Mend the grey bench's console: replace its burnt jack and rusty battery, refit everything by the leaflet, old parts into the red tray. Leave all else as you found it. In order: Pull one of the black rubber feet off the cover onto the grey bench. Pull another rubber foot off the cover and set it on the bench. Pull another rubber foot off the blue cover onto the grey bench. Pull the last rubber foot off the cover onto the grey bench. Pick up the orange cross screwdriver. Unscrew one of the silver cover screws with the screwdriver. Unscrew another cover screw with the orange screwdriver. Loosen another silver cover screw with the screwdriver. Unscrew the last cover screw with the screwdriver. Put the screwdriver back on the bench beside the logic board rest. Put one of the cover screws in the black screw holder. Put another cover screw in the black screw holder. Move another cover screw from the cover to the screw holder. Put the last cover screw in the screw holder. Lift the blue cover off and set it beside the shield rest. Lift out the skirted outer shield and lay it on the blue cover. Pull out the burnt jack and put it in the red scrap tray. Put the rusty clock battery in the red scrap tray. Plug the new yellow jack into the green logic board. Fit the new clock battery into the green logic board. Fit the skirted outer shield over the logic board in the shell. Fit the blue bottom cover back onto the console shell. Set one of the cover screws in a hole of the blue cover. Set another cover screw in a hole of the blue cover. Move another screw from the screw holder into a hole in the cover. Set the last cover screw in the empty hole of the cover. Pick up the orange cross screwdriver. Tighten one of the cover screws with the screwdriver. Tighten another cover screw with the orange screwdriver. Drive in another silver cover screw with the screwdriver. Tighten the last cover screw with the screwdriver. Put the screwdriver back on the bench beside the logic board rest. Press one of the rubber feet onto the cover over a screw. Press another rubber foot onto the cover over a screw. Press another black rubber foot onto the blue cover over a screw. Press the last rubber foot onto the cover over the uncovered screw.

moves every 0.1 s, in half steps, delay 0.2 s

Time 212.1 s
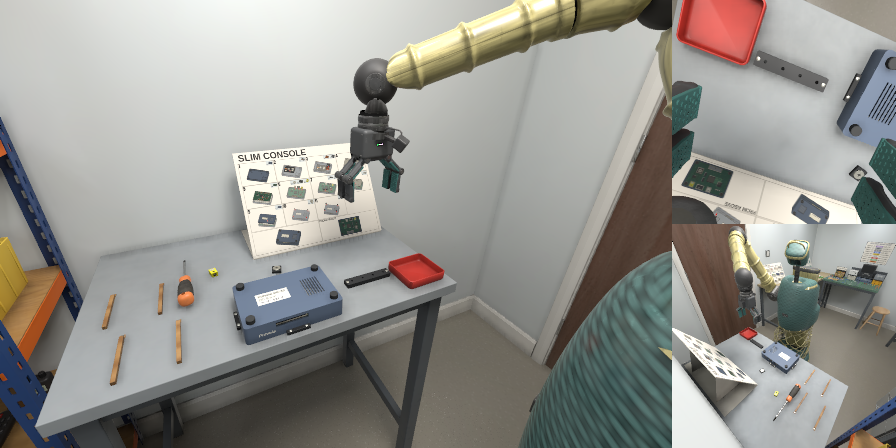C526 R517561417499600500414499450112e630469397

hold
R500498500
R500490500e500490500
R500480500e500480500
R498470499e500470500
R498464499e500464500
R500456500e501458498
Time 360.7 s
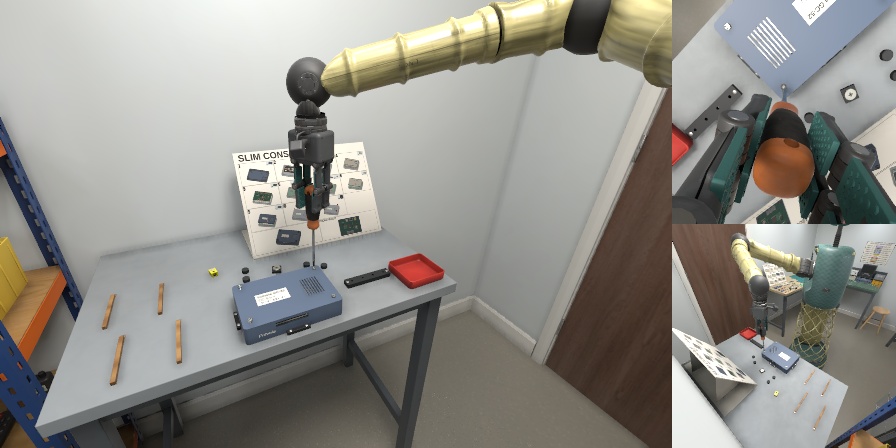C526 R486561409499600500429500571031e602477400

R502498496500604500500
R500498496500606500500
R500498496500606500500e494484494
R498500495503604499500
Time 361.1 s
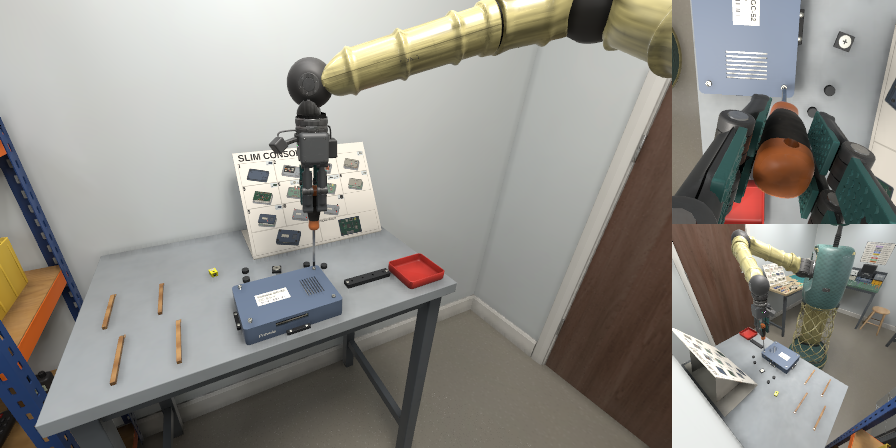C526 R486561408499600500500500600031e602472398

R498500495503604499500
R498496495502604501500
R497498496500606500500
R496498498500606500500
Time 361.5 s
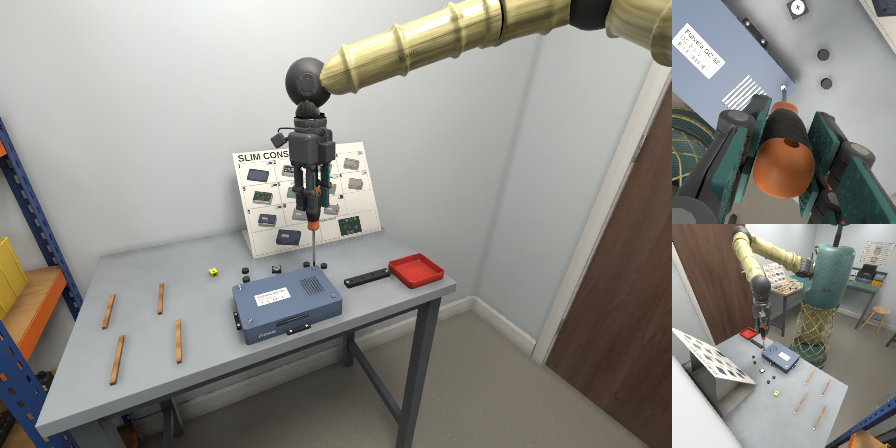C526 R486562407500600501570500571031e600468397

R496500498500604500500e489480492
R496500498502604501500
R496500498502604501500
R498506499500606500500
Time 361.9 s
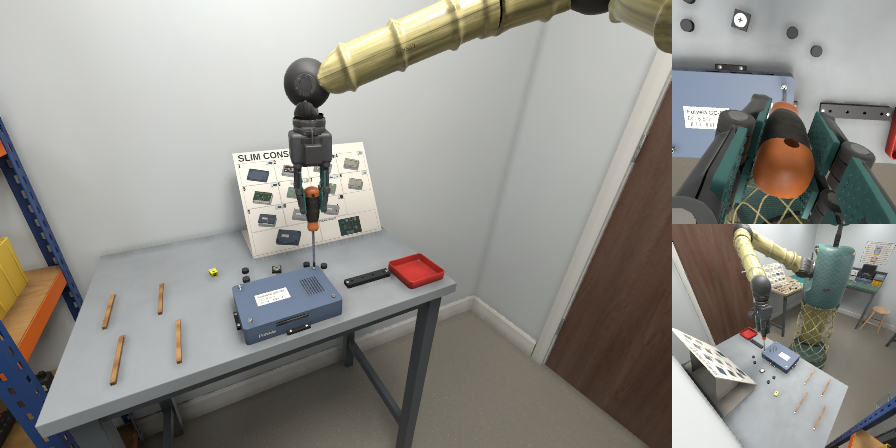C526 R485562407500600500600500501031e597463395

R498512499500602500500
R498510499500536500500
R501506498500450500500
R503506499500404500500
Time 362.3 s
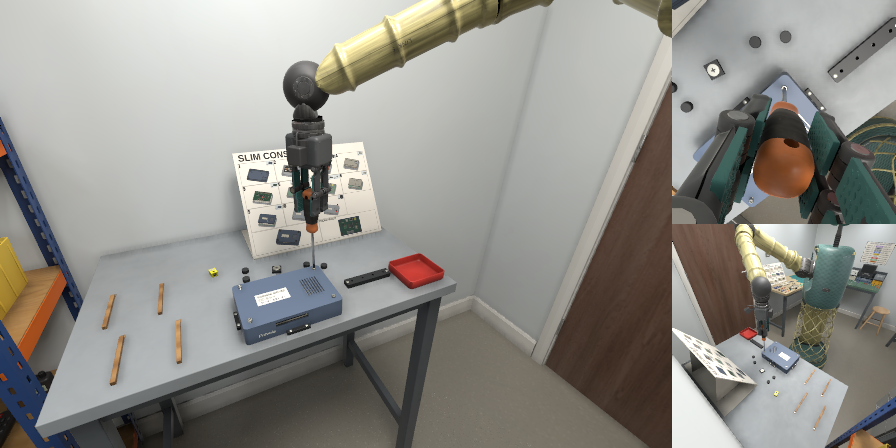C526 R485563407500600500582500443031e594458393

R504506500498394499500
R504506500498392499500
R503506499500392500500
R503506499500394500500e517536516
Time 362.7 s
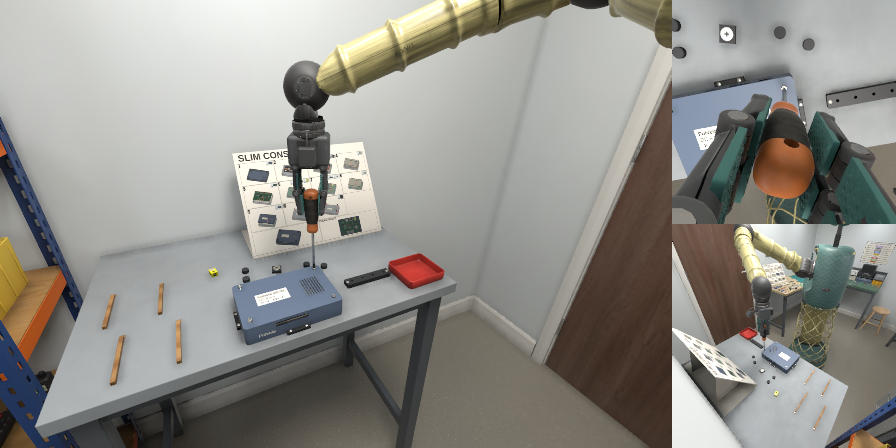C526 R485563407500600501599500515031e597464395

R504506502498394499500
R503506504498392499500
R503506504498394499500
R501506503498394499500
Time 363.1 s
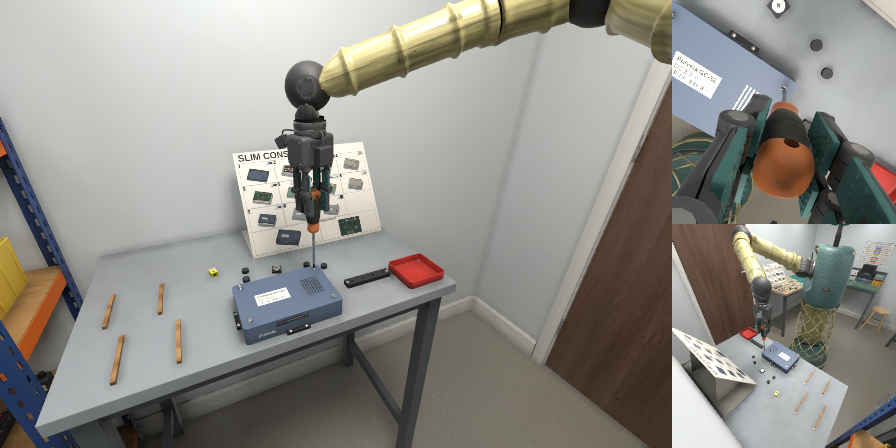C526 R486563407500600501560500580031e600469398

R501506503498392499500
R501506503500392500500
R501506503500394500500
R498506504500394500500
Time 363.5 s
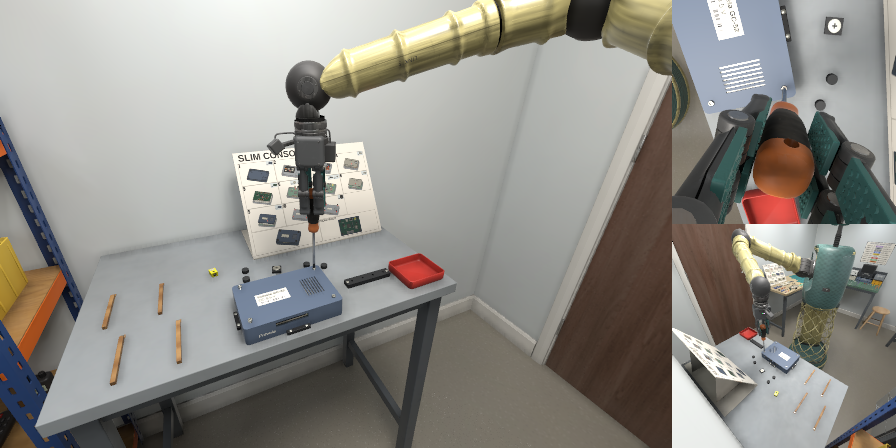C526 R486563408500600500486500599031e601474399

R498506504498392499500
R499506502500392500500
R499506502500394500500e505526507
R497506501500394500500
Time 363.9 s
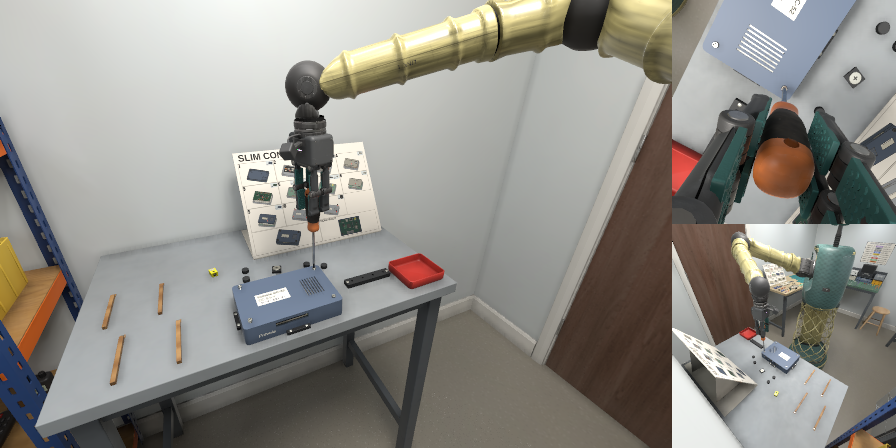C526 R486563409500600500420500561031e602477400

R497506501500392500500
R496506500500394500500
R496506500500394500500
R496506498500394500500
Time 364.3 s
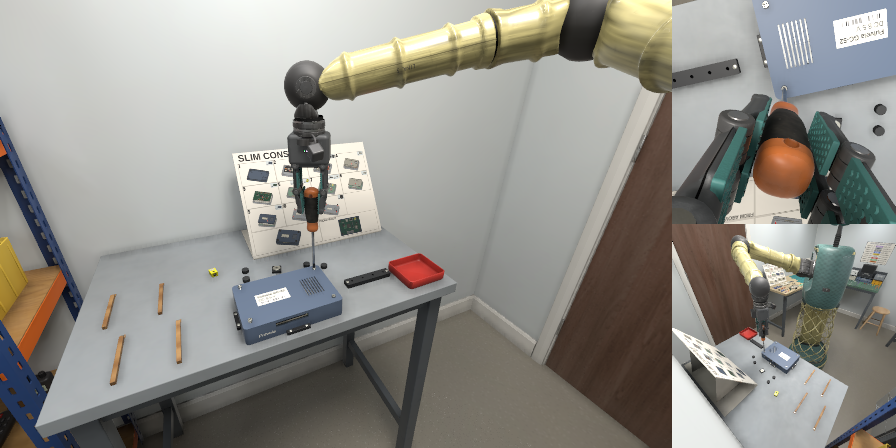C526 R485563409500600500401500488031e602481401

R496506498499392502500
R498506499499392502500
R497506496499394502500
R499506497499418502500
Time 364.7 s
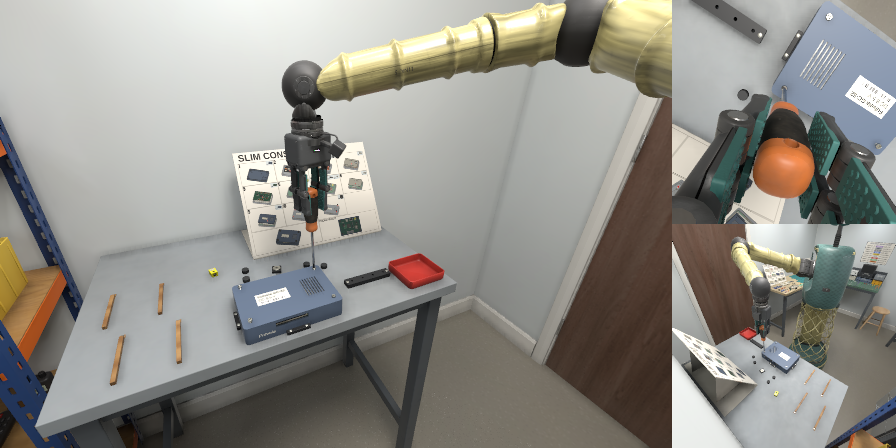C526 R484563409501600500438500421031e601483402

R498506499499458502500
R500506500499486502500
hold
hold
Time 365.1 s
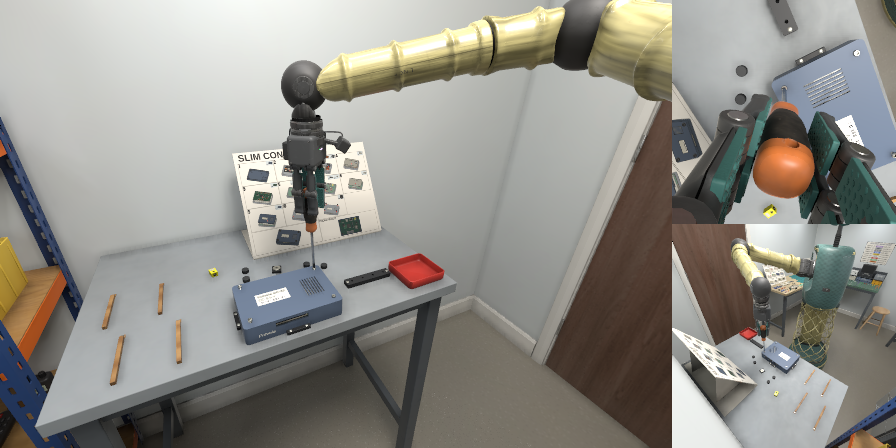C526 R484563408501600500471500404031e601484402

R500498500499520502500
R499490502499544502500e504500500
R499488502500572500500e505494498
R502492501502592501500e504492497
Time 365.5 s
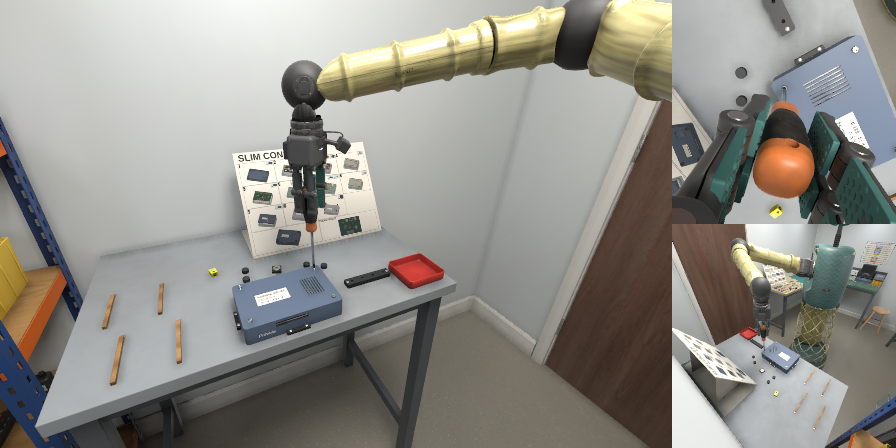C526 R484562408500600500456500410031e602483402

R502496501502602501500
R502498501500604500500
R502498501500604500500
R503498499500606500500
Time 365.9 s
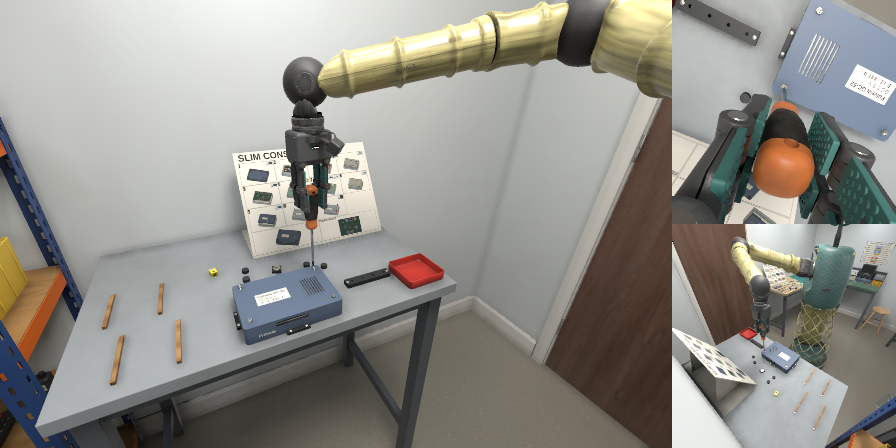C526 R485561409500600500408500462031e602481401

R504498497502604501500
R504498497502604501500
R504498497500606500500
R502500496500604500500
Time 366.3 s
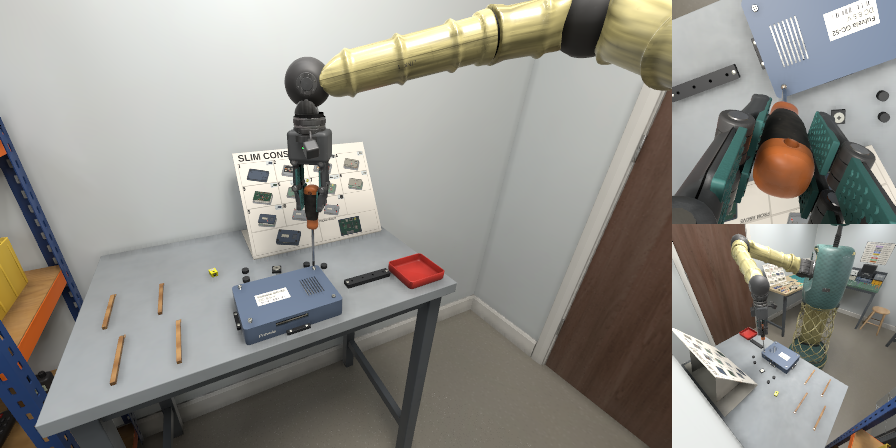C526 R485561409499600500408499538031e602478400

R502498496500604500500e499488497
R502498496500604500500
R502500496500606500500
R500500496502606501500
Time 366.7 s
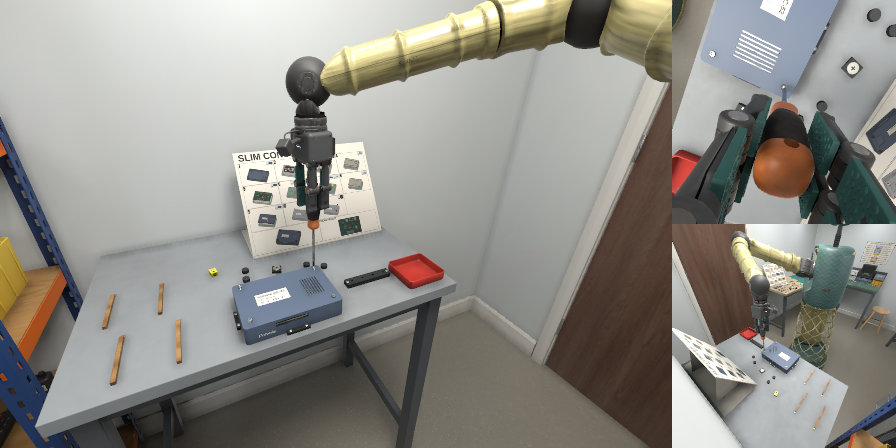C526 R486561409500600500461500592031e602475399

R498496495502604501500
R501496494500604500500
R500498496500604500500
R497498496500606500500
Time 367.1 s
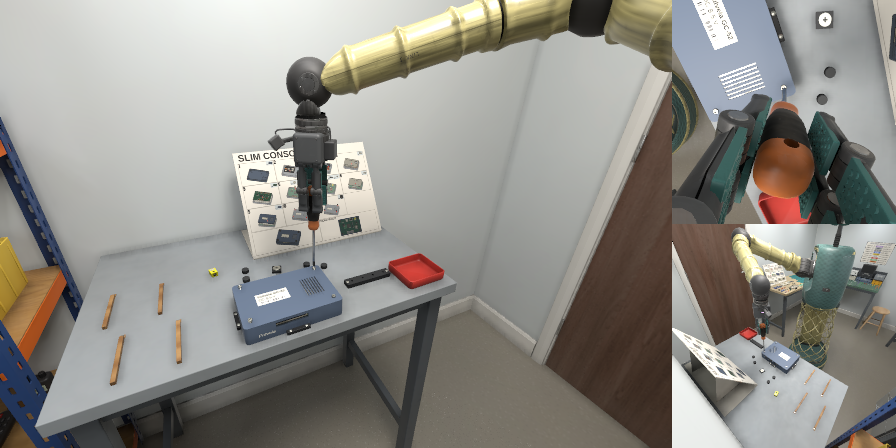C526 R486561408499600500537500593031e601470398

R497500496500606500500e489482492
R496498498503604499500
R496498498501604498500
R496498498500606500500
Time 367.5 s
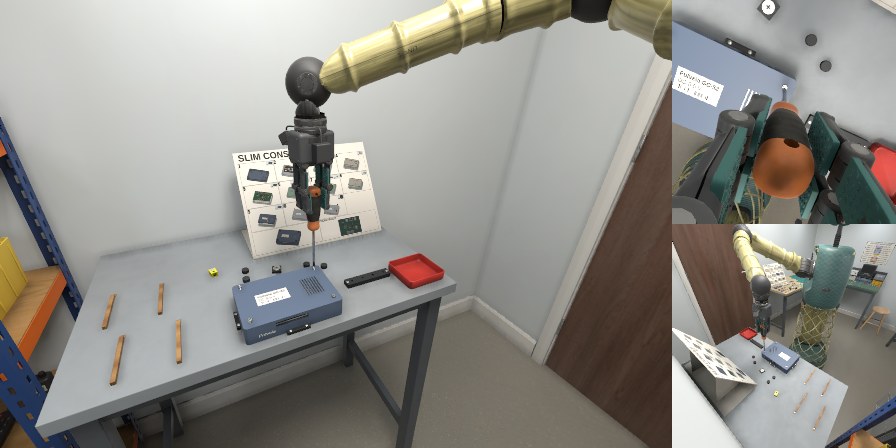C526 R486561407500600500592500539031e599465396

R496500498502604501500
R496508498502606501500
R496514498502602501500
R498510499500536500500e493500501
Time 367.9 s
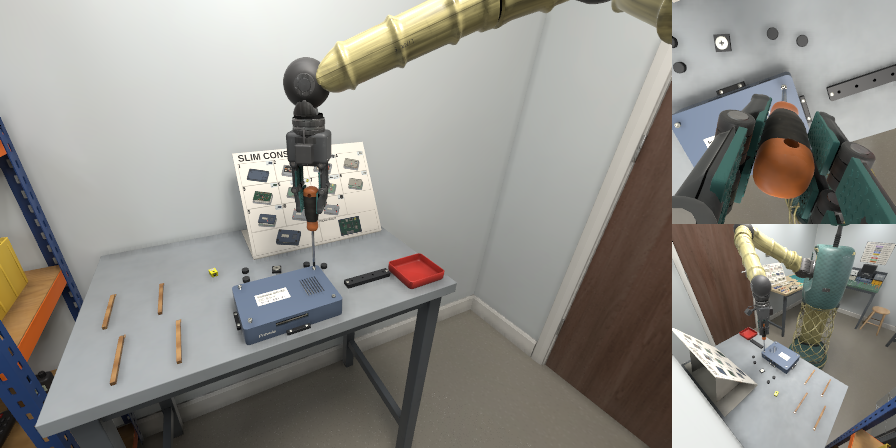C526 R485562407500600500593500463031e595459393

R501506498500450500500
R504506500498404499500
R504506500497394501500
R504506500498392499500
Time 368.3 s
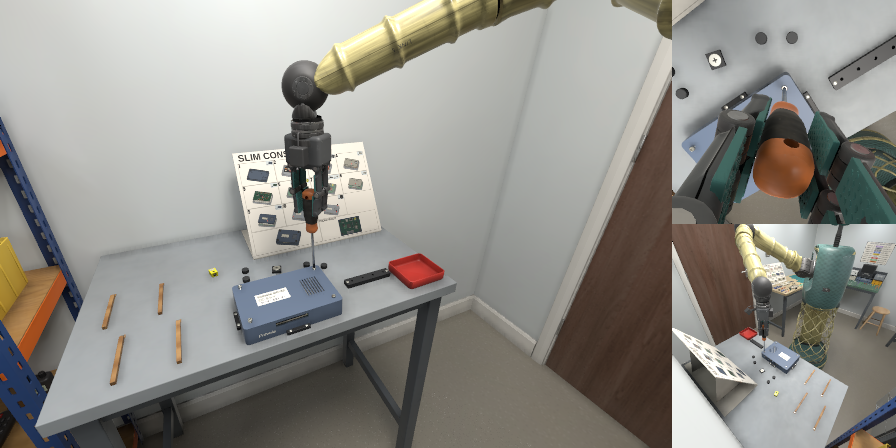C526 R485563407500600501597500476031e595461394

R503506499498392499500
R504506500498394499500
R504506502498394499500
R504506502498392499500
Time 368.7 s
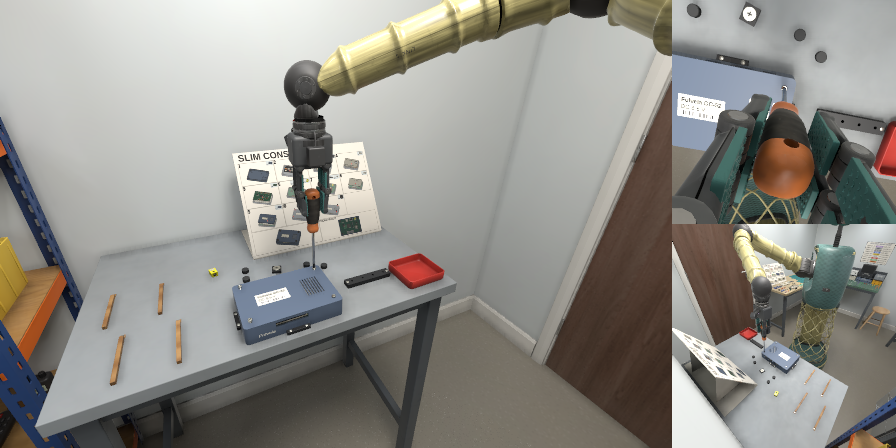C526 R485563407500600501586499551031e598466396

R503506504498392499500
R503506504498394499500
R501506503498394499500
R501506503500392500500
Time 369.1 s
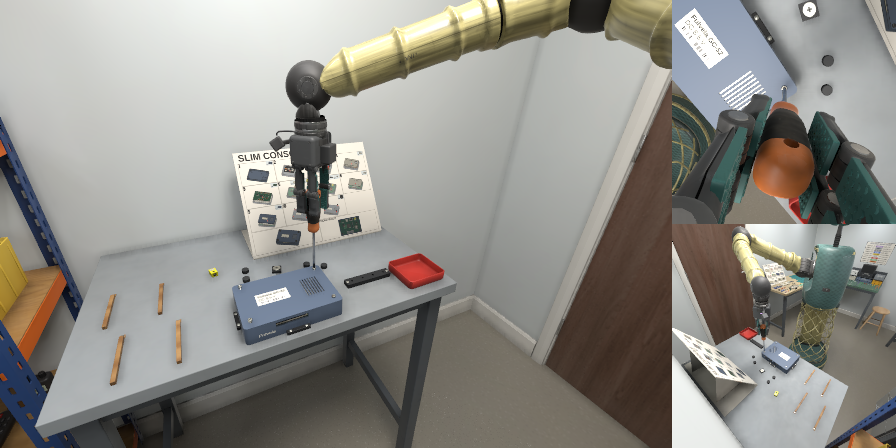C526 R486563408500600500525500597031e601471398

R501506503500394500500e507526508
R498506504500394500500
R498506504500392500500
R496506503500392500500
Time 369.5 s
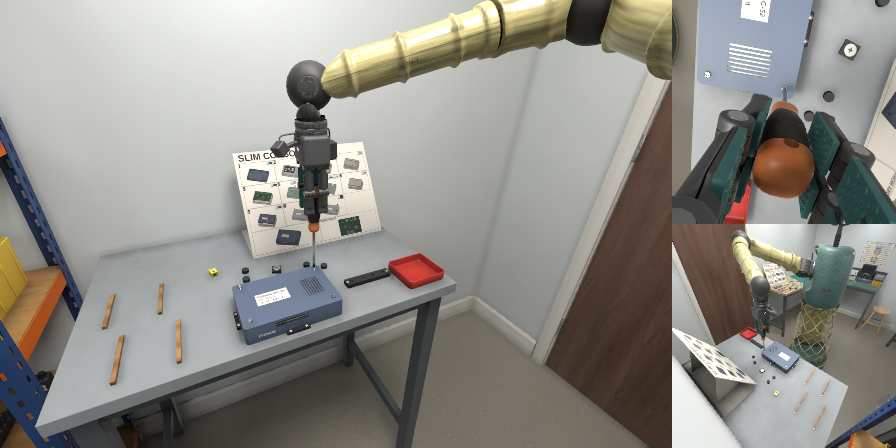C526 R486563408500600500450500587031e602475399

R497506501500394500500
R497506501500394500500
R497506501500394500500
R497506501499394502500
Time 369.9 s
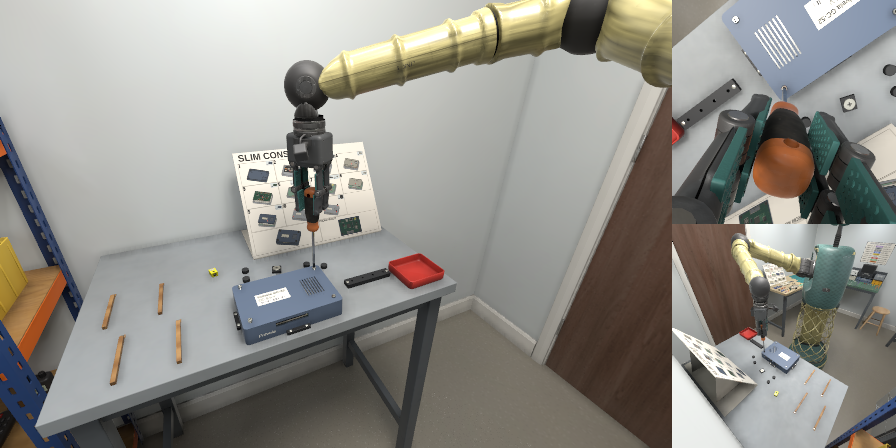C526 R485563409500600500403500526031e601478400

R497506501499392502500e505526507
R496506498500392500500
R496506498500394500500
R496506498499394502500
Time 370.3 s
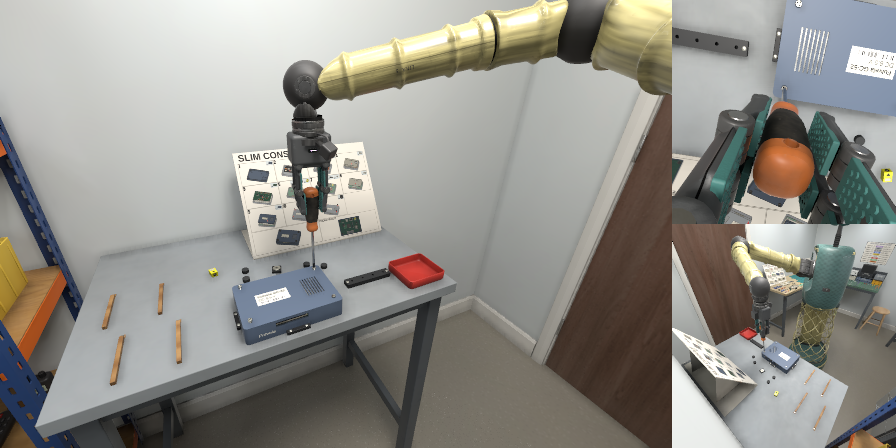C526 R485563409501600500413501451031e602482401

R499506497499392502500
R499506497499416502500
R498506499499458502500
hold
